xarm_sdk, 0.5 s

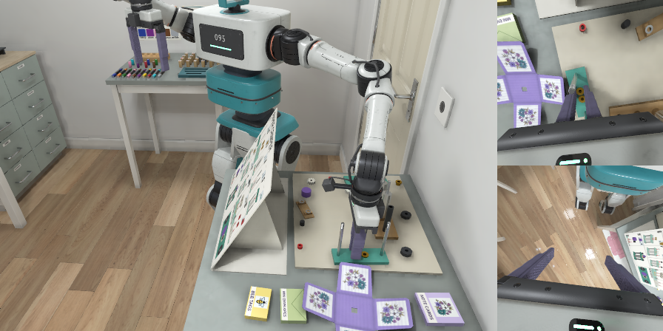R 355 -117 1167, 0 0 -100, 0 100 0, 128. L 381 667 835, 0 0 -100, -82 -57 0, 19. Base. Camera 1054 912 1539, -63 -56 -55, -65 76 -3
right.set_servo_cartesian([354.6, -116.7, 1166.5, 179.9, 0.0, -180.0])
right.set_gripper_position(850)
left.set_servo_cartesian([380.9, 667.3, 835.1, 180.0, -0.1, -55.4])
left.set_gripper_position(124)
base.move(0.0, 0.0, 0.0)

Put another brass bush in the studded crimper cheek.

left.set_servo_cartesian([380.8, 667.2, 831.1, 179.9, -0.1, -55.4])
left.set_gripper_position(191)
